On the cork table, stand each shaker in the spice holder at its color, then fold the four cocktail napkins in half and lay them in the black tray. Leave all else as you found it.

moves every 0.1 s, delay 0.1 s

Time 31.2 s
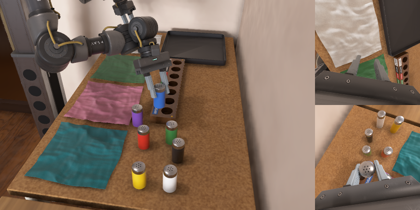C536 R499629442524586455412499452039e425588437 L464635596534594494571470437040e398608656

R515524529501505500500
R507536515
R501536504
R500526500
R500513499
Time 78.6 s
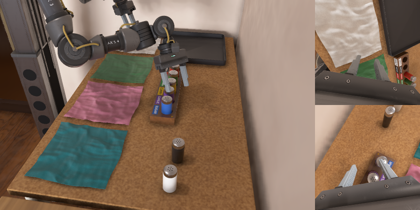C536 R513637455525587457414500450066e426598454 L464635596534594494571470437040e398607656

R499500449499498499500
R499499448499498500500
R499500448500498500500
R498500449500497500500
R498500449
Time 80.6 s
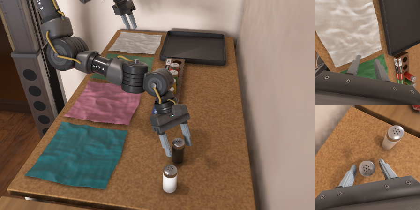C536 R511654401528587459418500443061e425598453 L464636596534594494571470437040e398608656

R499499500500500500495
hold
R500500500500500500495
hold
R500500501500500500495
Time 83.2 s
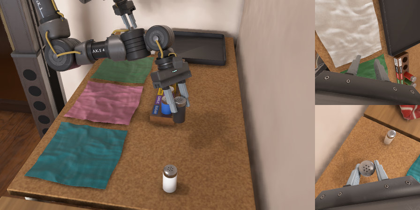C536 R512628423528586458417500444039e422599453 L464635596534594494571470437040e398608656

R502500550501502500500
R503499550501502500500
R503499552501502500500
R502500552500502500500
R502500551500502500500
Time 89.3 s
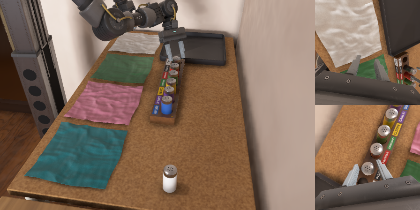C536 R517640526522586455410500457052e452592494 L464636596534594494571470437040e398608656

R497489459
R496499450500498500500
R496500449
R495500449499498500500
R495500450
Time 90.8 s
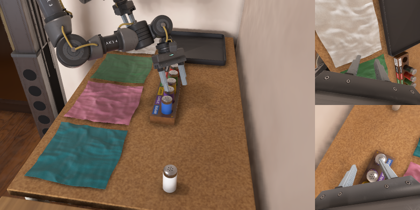C536 R511637457525587457413500450066e425598454 L464635596534594494571470437040e398608656

R496500450499498500500
R496500451
R496499451500499500500
R496499451500499500500
R495500450500498500500
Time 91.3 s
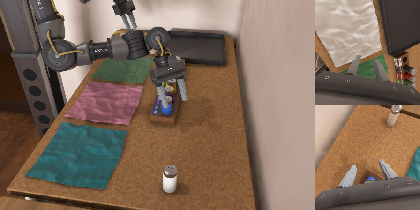C536 R509637433526587458415500448066e418601453 L464635596534594494571470437040e398608656

R495500451
R495500450499498500500
R496499450
R496500451500498500500
R496499451
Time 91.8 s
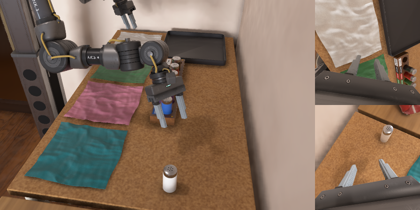C536 R507637409527587458416500445066e418601454 L464635596534594494571470437040e398608656

R496500451500499500500e507492489
R496499450499499500500
R496500450499498500500
R496500451
R496506454500499499500
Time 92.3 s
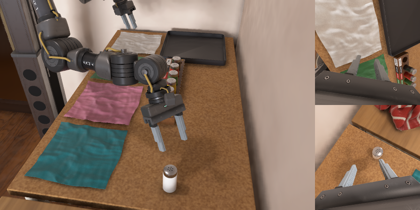C536 R505638386528587459418500443066e423596447 L464635596534594494571470437040e398608656

R496514459500499500500
R497529473500499500500
R499538487
R499537498
R500526500
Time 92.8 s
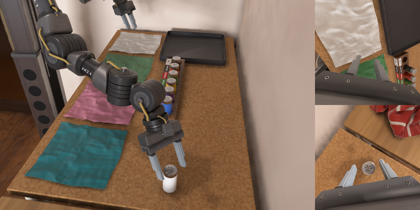C536 R504651374529587459418500442066e427591442 L464635596534594494571470437040e398608656

R500513501
hold
hold
hold
R500500500500500500495
hold
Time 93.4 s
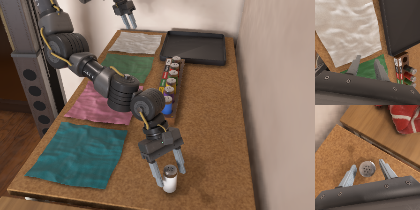C536 R504654374529587459418500442066e427591442 L464635596534594494571470437040e398608656

R500500500500500500495
hold
R499500500500500500495
hold
R500500500500500500495
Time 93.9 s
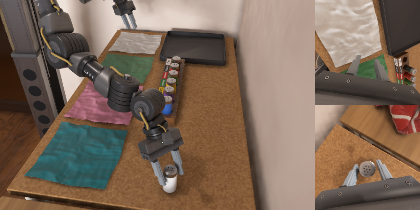C536 R504654374529587459418500442052e427591442 L464635596534594494571470437040e398608656

hold
R500499501500500500495
hold
R500500500500500500495
R500500500
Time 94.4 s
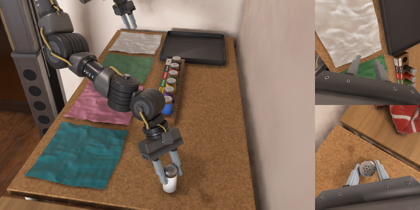C536 R504654374529587459418500442039e427591442 L464635596534594494571470437040e398608656

R500500500500500500495
hold
hold
hold
R500489500
R500476500
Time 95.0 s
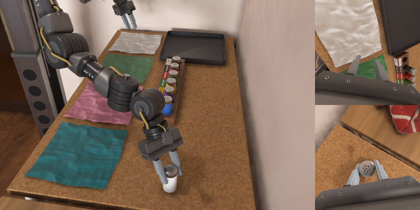C536 R504654374529587459418500442039e427591442 L464635596534594494571470437040e398608656

R500460499
R500452501
R500449504
R501452510
R503467524500501500500
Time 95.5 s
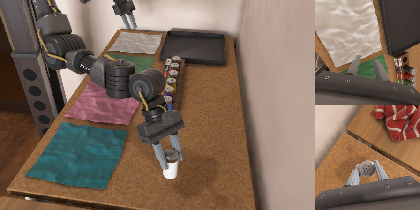C536 R504634375529586459418500442039e425592443 L464635596534594494571470437040e398608656

R504483539
R505496550500501501500
R505499553500502500500
R505500553
R505501552
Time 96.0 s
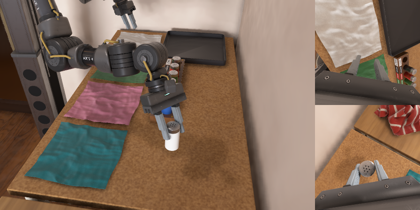C536 R506628395528586458417500444039e422598451 L464636596534594494571470437040e398608656

R504500551500501500500
R505500551
R504500552501502501500
R505500551
R505499551500502500500
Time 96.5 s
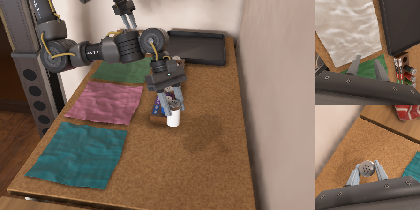C536 R508628419527587458416500446039e419600453 L464635596534594494571470437040e398608656

R505500552
R505499552500501500500
R505500552501501500500
R505499551501502500500
R505500551
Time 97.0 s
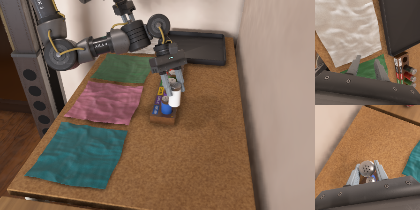C536 R510628444526587457414500448039e423599453 L464635596534594494571470437040e398608656

R505499552500501500500
R504500552500501500500e519499515
R504499552500502500500
R504500552
R505499552501502500500
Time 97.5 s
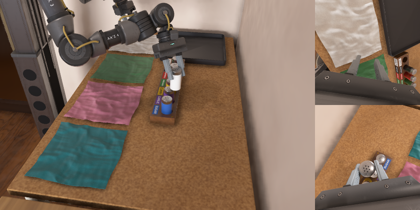C536 R513628468525586456413500451039e433598459 L464636596534594494571470437040e398608656

R505500552
R505500552501501500500
R504500551500501500500
R504499551500502500500
R505499552
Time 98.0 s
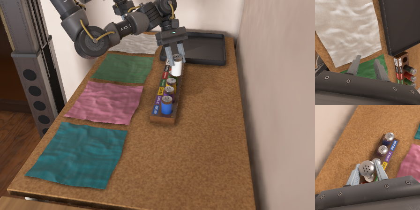C536 R515628493524586456412500453039e443596472 L464635596534594494571470437040e398608656

R505499552
R504500552500501500500
R504500552500502500500
R504500551
R504499552501501500500
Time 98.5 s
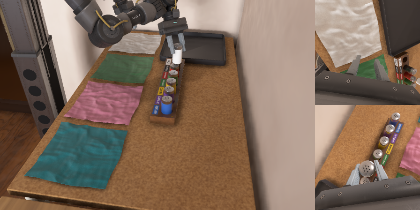C536 R518628518522586455411500455039e452592489 L464635596534594494571470437040e398608656

R504500551501501500500
R504504550
R504512545500501500500
R503526532
R501539516
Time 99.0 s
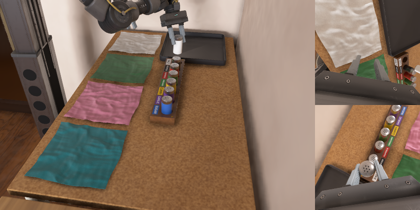C536 R520631541521586454410500457039e457587509 L464636596534594494571470437040e398608656

R499539503
R499528499
R500515499
R500505500
hold
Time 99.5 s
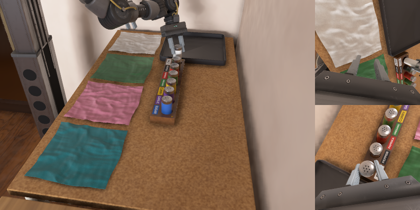C536 R520645543521587455410500457039e455588512 L464635596534594494571470437040e398608656

hold
hold
R500500499
R500501500
R500503500
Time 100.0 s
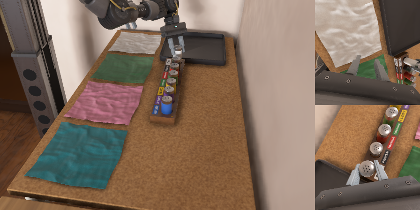C536 R520645543522587455410500457039e455588512 L464636596534594494571470437040e398608656

R500504500
R500506500
R500506500
R500506500
R500506500
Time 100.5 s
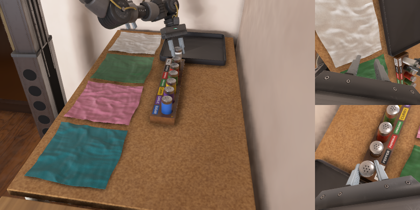C536 R520647543521587455410500457039e455588513 L464636596534594494571470437040e398608656

R500506500
R500506500
R500506500
R500506500
R500506500
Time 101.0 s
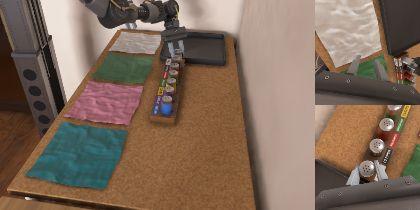C536 R520650543521587455410500457039e454587514 L464636596534594494571470437040e398608656

R499506500
R500500500
hold
hold
hold
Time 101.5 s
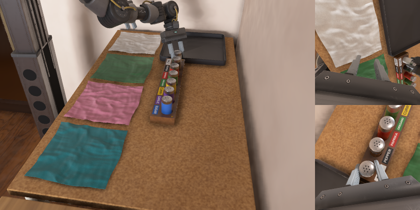C536 R520651543521587455410500457039e454587514 L464636596534594494571470437040e398608656

hold
hold
R500500499500500500513
hold
hold
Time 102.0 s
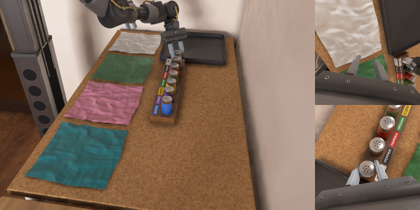C536 R520651543522587455410500457041e454588514 L464636596534594494571470437040e398608656

hold
hold
hold
R499488500
R499476500
R495463501
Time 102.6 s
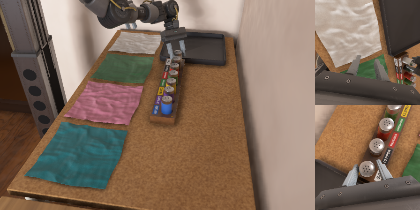C536 R520647543522587455410500457052e455588513 L464636596534594494571470437040e398608656

R490460502
R485469503
R484482503
R488493502
hold
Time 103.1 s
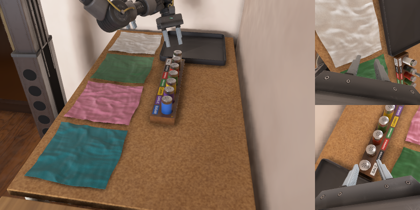C536 R514635544522587455410500457052e454589508 L464636596534594494571470437040e398608656

hold
R500501500
hold
B496500500
B484500500
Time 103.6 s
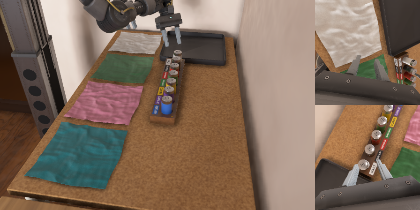C536 R514635544522587455410500457052e454589508 L464636596533594494571470437040e398608656

B467500500
B455500500
B450500500
B456500500
B468500500
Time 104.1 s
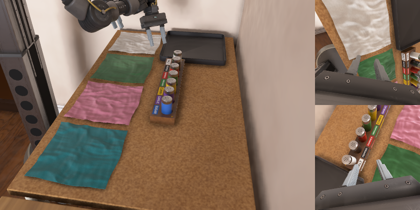C536 R491634545522586455410501457052e433589509 L441635597534594494571470437040e377608657

B485500500
hold
hold
hold
hold
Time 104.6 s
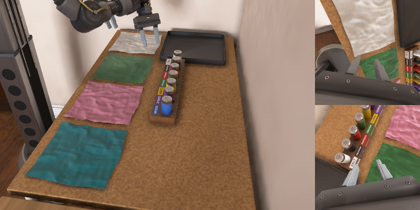C536 R490635545521587455410500457052e429589509 L440636597533594494572471437040e373608657

hold
hold
hold
hold
hold
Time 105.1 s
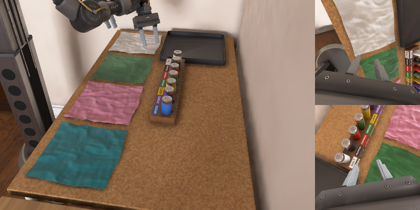C536 R489635545522587455410500457052e429589509 L439636597533594494571470437040e373608657

hold
R497500498499496501495 L501500498500499500500
R496501496497491502500 L503501497499498500500
R494502493496486504500 L506501495499497499500
R492501492495484504500 L506501494498497499500
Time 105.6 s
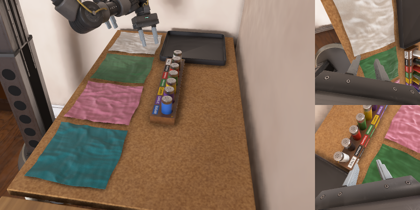C536 R488635544524586454415496448047e428590506 L440636596534594494573470439040e374608656

R490501492495482505495 L507501493498496499500
R490501492494481504500 L507501493498496499500
R491501492494481505500 L507501493498496499500
R491502492494482505500 L508502494498496499500
R492501492494482505500 L507502494498496499500
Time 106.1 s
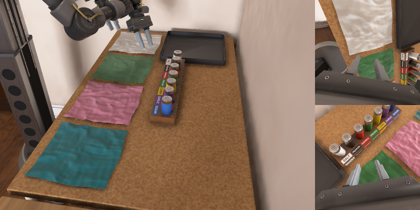C536 R483636540531584455435485426042e425594499 L444636593536593493576467444040e377608654

R491501492494481504500 L507501494498496499500
R491501492494481504497 L507501493498496499500
R490502493495482505500 L507501493498496499500
R491502492494482505497 L507502493498496499500
R491502493494482505500 L507502494498496499500
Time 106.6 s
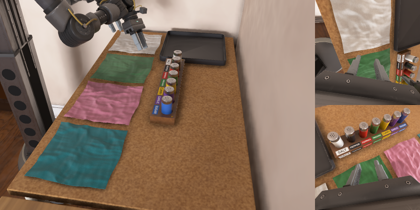C536 R479636537539582458462473412039e421597491 L447637590538592493579464451040e381609653

R491502492494482505500 L507501494498496499500
R491501493495482505500 L507501493498496499500
R491501492495481504500 L507501493498496500500
R490502493494481504500 L507502493498496500500
R490502492494481505500 L507501494498496499500
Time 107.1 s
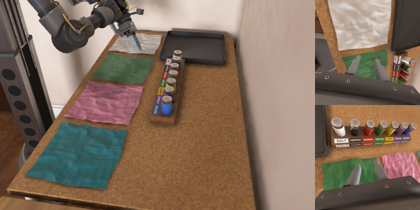C536 R475637533545582464493463407039e417599483 L451638587539592492582462457040e384609650

R490502493494482505500 L507501493498497499500
R490502493494482505500 L507501494498497499500
R491502493494482504500 L507502493498496499500
R491502493495482504500 L507502494498496499500
R491502493495482505500 L507502494498496499500
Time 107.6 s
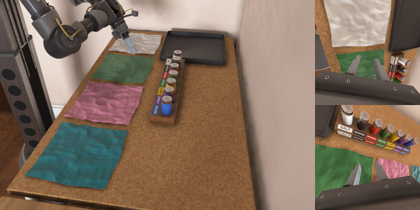C536 R470638530549582470524455414039e412601477 L454639583541591492584459464040e389608650

R490502493494482505500 L507501493498496499500
R489502493494481505500 L507500494498496499500
R490501493494481504500 L507501494498496499500
R490502493494481504500 L507502494498496499500
R490502493495482504500 L506502493498496499500
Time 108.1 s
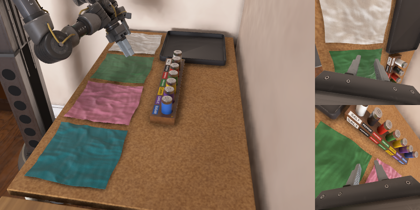C536 R465639527551583478552450431039e405603471 L457639580543590492585456471040e393608648

R490503493495482505500 L506502494498496500500
R490502494494482505500 L505502494498496499500
R490502494494482505500 L505502494498496499500
R490503495494482504500 L505503494498497499500
R491504496495482504500 L504504495498496499500
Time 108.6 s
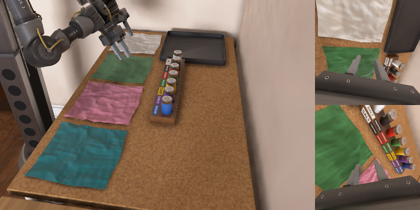C536 R460640524549586485574450454039e396605467 L460641577545589492586455478040e397607647

R491505497494481504500 L503504494498496499500
R491506498494482505500 L503504495498496500500
R491507499495483506500 L503506493499497502500
R489509501497486509500 L502508492500497504500
R487515503500491513500 L498514489501498510500
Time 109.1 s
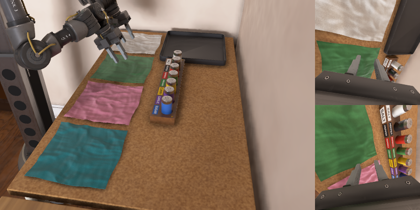C536 R456643523544589492587455482039e385609470 L462643574544590493588456484040e399607644

R485520506502497516500 L493520488502499515500
R487520507502500514500 L490520489502500515500
R491515507501500511500 L492515492502500511500
R496508504 L496508496
hold
